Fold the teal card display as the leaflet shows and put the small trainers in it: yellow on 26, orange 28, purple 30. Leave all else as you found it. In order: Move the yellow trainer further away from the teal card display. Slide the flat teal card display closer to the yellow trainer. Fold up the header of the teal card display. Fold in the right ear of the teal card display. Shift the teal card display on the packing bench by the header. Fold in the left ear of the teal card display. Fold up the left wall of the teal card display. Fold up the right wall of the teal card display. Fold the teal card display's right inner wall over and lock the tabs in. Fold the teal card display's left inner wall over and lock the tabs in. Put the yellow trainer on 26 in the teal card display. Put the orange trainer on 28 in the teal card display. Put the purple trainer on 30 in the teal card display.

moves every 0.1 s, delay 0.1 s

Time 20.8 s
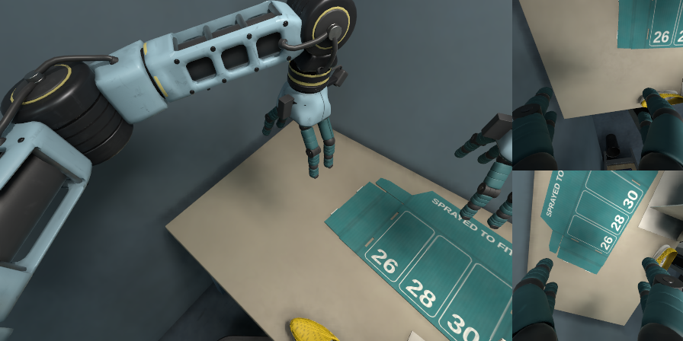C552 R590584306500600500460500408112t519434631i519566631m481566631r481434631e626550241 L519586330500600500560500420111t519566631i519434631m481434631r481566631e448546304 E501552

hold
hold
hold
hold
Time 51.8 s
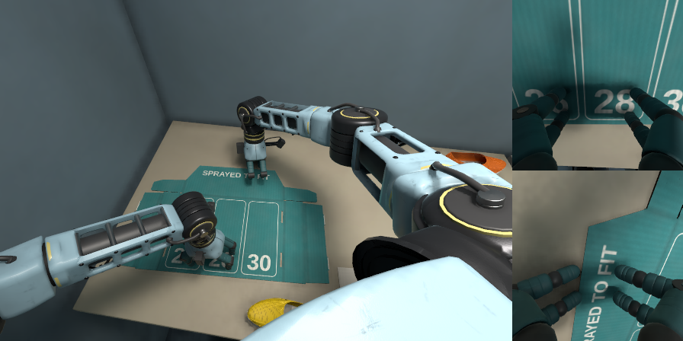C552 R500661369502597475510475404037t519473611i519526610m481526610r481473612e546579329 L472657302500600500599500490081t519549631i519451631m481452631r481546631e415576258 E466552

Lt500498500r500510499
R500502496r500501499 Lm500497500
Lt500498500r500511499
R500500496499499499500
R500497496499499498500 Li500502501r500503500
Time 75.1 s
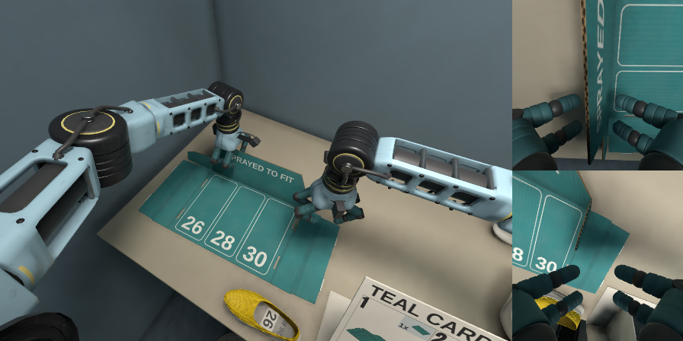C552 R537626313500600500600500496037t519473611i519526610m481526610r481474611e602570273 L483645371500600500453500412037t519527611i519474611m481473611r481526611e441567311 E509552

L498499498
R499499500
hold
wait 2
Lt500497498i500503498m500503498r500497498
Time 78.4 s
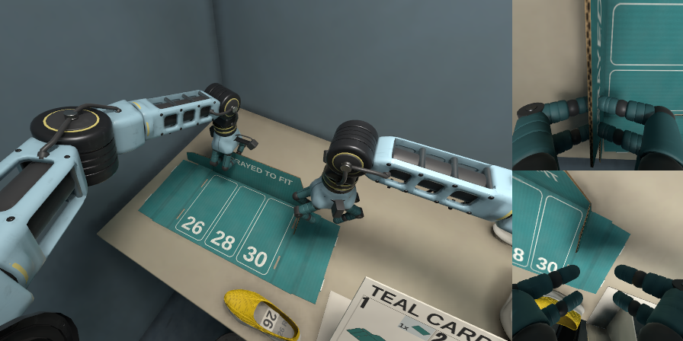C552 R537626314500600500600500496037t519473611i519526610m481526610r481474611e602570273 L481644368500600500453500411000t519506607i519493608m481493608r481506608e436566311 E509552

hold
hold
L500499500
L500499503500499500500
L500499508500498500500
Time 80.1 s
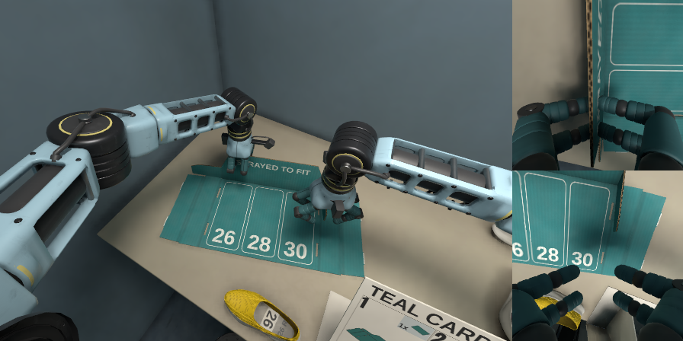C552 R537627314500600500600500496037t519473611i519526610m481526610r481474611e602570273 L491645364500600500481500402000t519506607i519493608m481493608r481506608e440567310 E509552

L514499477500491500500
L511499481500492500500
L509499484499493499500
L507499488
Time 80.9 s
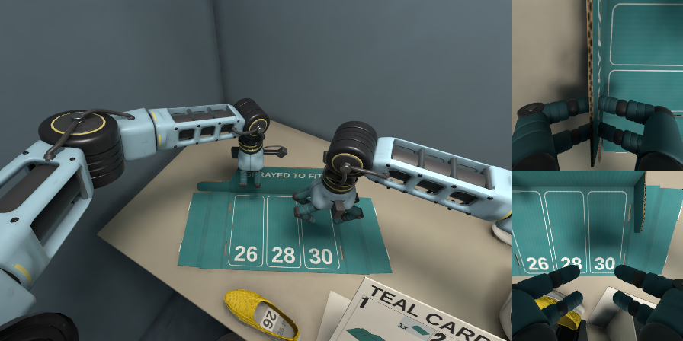C552 R537627314500600500600500496037t519473611i519526610m481526610r481474611e602570274 L497645354500600501496501400000t519506607i519493608m481493608r481506608e438567310 E509552

hold
hold
R500510499t500489510i500514513m500514513r500486512 Lt500496498i500507495m500507495r500494495
R500521499t500480519i500521521m500520521r500479520 L499499500t500500499i500499500m500499500r500499500
R500532498t500481518i500519518m500518518 L499498503t500502500i500498500m500498500r500502500
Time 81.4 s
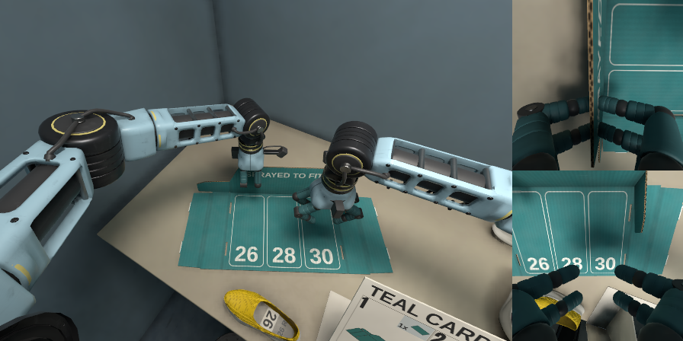C552 R537627314500600500600500496041t519471613i519528613m481528613r481472613e602570273 L497645354500600500496500400000t519506607i519493608m481493608r481506608e438567310 E509552

R500538499i500512510m500512510r500488510 L500497506t500504500i500496500m500496500r500504500
R500541499 L500495508t500511501i500490500m500490500r500511500
R500541499 L500492509t500520502i500480501m500480501r500521501
R500538498 L500485510t500516502i500485502m500485502r500516502
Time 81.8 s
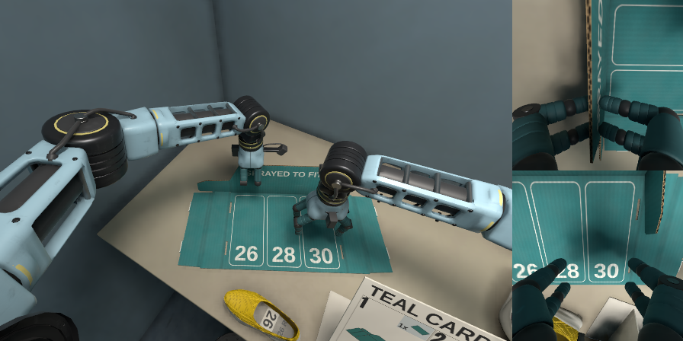C552 R537640314500600499600500496079t519452631i519547631m481547631r481453631e601575273 L497644356500600500496500400006t519511608i519488608m481488608r481511608e439567310 E509552

R500534498 L500479509t500509502r500510502
R500530499 L500472507
R500526499 L497469505
R499520499 L485473500500499500500
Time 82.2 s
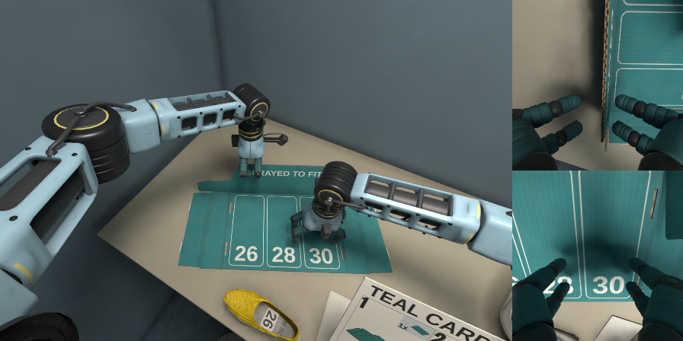C552 R537652314500600499600500496080t519452631i519548631m481548631r481452631e599580272 L497638359500600500496500400036t519526611i519474610m481474610r481526610e440564311 E509552

R499515498 L469480495500497500500
R499511499 L452494491500495500500
R499510499 L441507489500494500500
R500511499 L439523488499493500500
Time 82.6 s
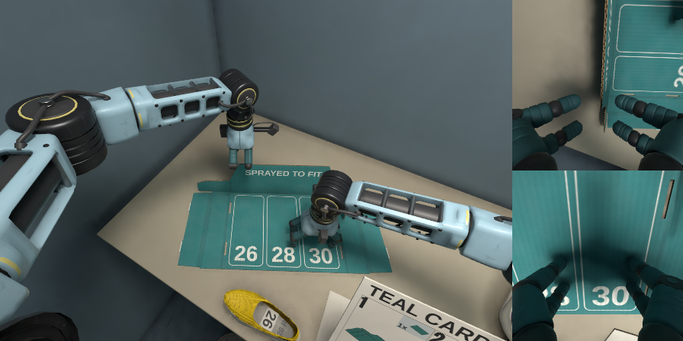C552 R537658314500600500600500496080t519452631i519548631m481549631r481452631e597582272 L489630359501600501499501400036t519526611i519474610m481474610r481526611e430560311 E509552

Rt500499500 L443534490499493500500
Rt500498500 L458542493499493501500
Rm500498501r500498501 L473543495499495501500
Ri500498501 L487531498499497501500
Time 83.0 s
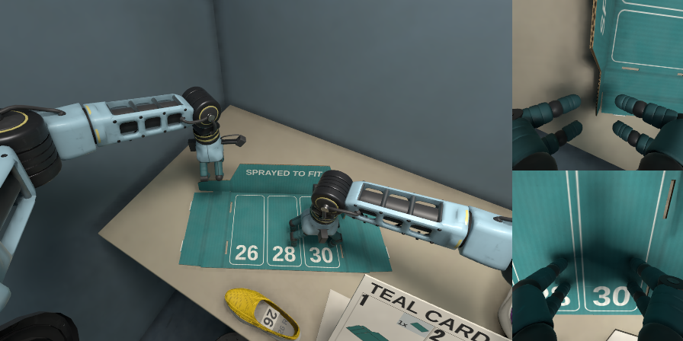C552 R537658315499600500600501496080t519453631i519549631m481550630r481453631e598582273 L470640357501600501507501400036t519526611i519474610m481474610r481526611e416564307 E509552

Rt500497500m500497501 L495516499
Ri500497501r500498500
Rt500497500
Rm500497501r500498500
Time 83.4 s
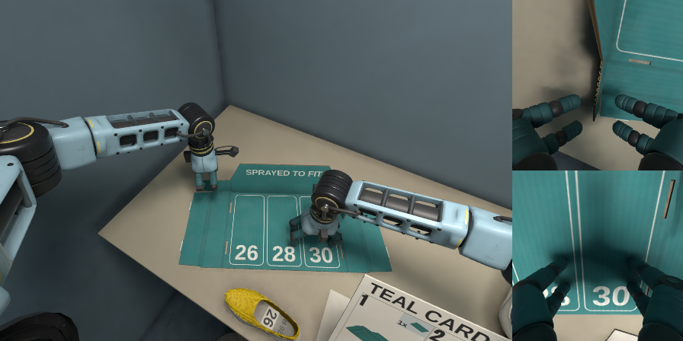C552 R537658315499600500600501496080t519453631i519549631m481549631r481453631e598582273 L467648356500600500509500400036t519526611i519474610m481474610r481526611e415567306 E509552

Rt500497500
hold
Ri500497501m500497501 L501500501
Rt500497500r500498501 L502500502
hold
Rm500496501 L501500502
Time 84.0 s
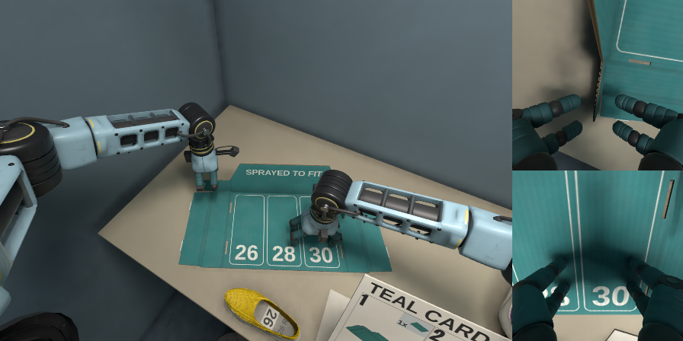C552 R537658315500600500600500496080t519452631i519549631m481549631r481452631e598582273 L467648356500600500509500400036t519526611i519474610m481474610r481526611e415567307 E509552

hold
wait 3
Ri500496501 Le498510497
Rt500500501r500497500 Le497521493
Le497530489
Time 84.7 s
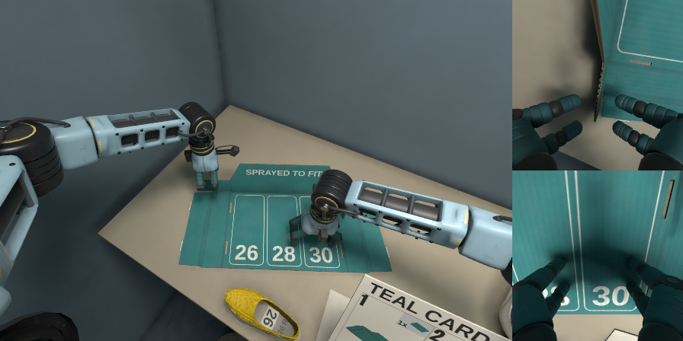C552 R537658315500600500600500496082t519450631i519549631m481549631r481452631e598582273 L467648357500600500509500400036t519526611i519474610m481474610r481526611e416567306 E509552

Rt500501500m500496502r500497501 Le500533488
Ri500494501m500494501r500502501 Le503533487
Rt500507500i500487500m500487500r500512500 Le505532487
Rt500513500i500478499m500478499r500521499 Le508531487
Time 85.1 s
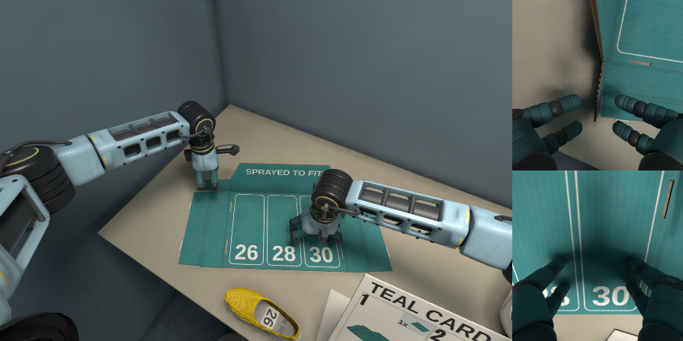C552 R537657315500600500600500496082t518450631i519549631m481549631r481452631e598582273 L467647357500600500509500400036t519526611i519474610m481474610r481526611e415578303 E509552

Rt500515500i500477499m500476499r500522499 Le509528488
Rt500511500i500485500m500484500r500515500
Rt500503501i500495501m500494501r500505501
Rt500499501i500502501m500500501r500499501
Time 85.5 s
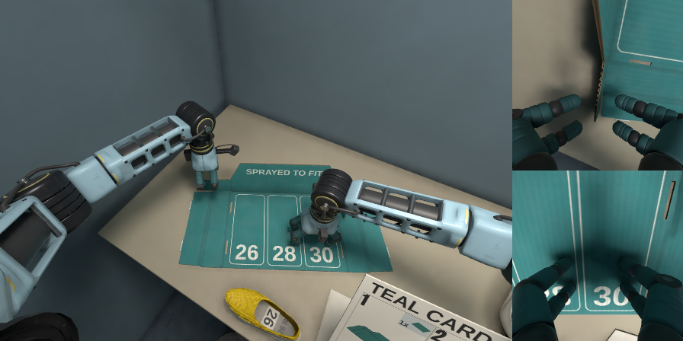C552 R537657315500600500600500496061t518459631i519536631m481539631r481463631e598582273 L467647357500600500509500400036t519526611i519474610m481474610r481526611e418587299 E509552

Rt500497500i500505501m500502501r500496501
Rt500496500i500506501m500504501r500495501
Rt500495500i500507501m500505501r500494501
Ri500508500m500506500r500493500 L501509500
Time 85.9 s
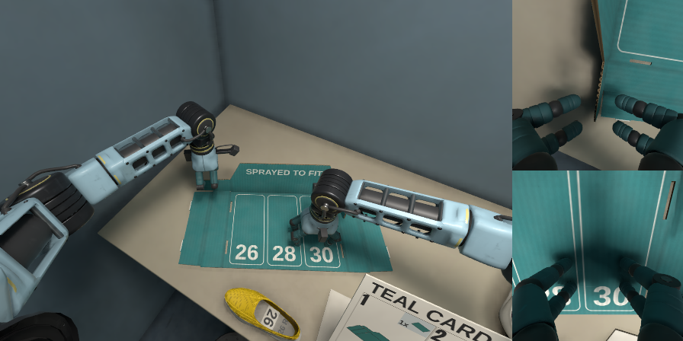C552 R537657315500600500600500496062t518458631i519537631m481539631r481463631e598582273 L467648357500600500509500400036t519526611i519474610m481474610r481526611e418587298 E509552

R502511498500501500500t500497500i500508500m500506500r500492500 L501523499
Ri500509500m500507500 L501531493500495500500
Rt500497500r500491501 L502527482500487500500
L503516474501480500500e490514484
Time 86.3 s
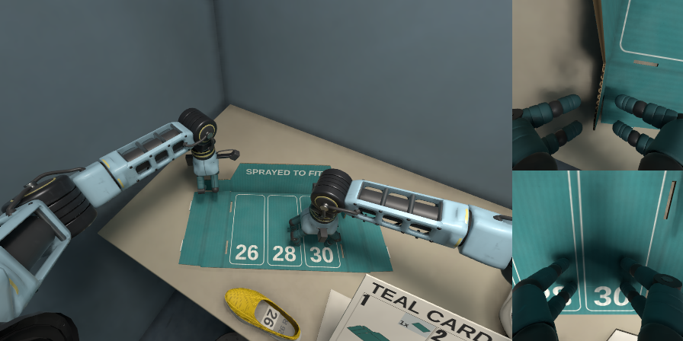C552 R537657315500600500600500496066t518456631i519538631m481539631r481463631e598582273 L467653356500600500511500401036t519526611i519474610m481474610r481526611e419589298 E509552

L506504471501477500500e489512484
Rr500491501 L508498474500476500500e492510486
Rm500507501 L511496477500476500500
Ri500506501 L514496479499476500500
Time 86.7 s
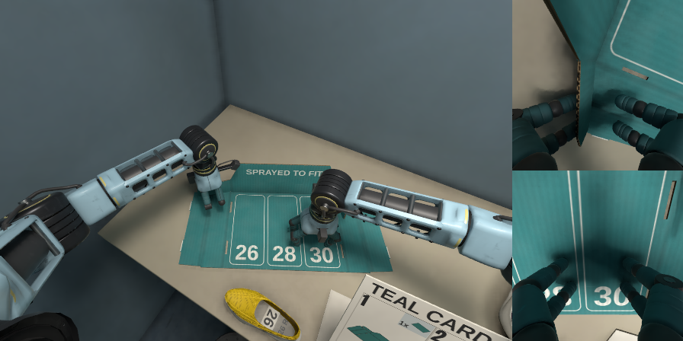C552 R537657315500600500600500496070t518454631i519540631m481539631r481462631e598582273 L468657347500600501535501406036t519526611i519474610m481474610r481526611e416593292 E509552

R503511498 L516495481499476500500m500499501
L518496481499476500500
Ri500506500 L521496483500476500500
L524496484500476500500
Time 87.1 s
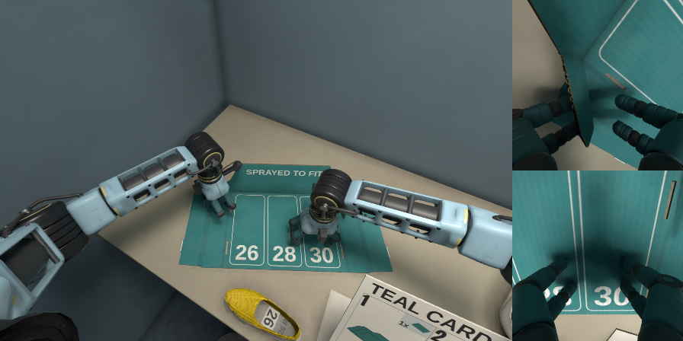C552 R537657315500600500600500496071t518453631i519541631m481540631r481462631e598582273 L473656340500600500561500421036t519526611i519474611m481473611r481526611e416596290 E509552

L527496487500476500500
L530497490500476500500m500501499
L532498494500476500500
L533499498500476500500
